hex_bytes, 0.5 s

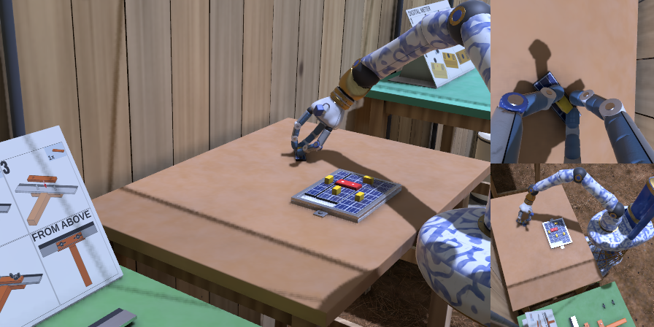R 147 563 1615, -63 78 1, -38 -32 87, 15, tips 0 -20 147, 4 3 147, -18 11 147. Camera 592, 1 36 93, 100 -2 0

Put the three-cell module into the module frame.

800800800800800800FFF80083D7E87CE7E37E184A7C77D1
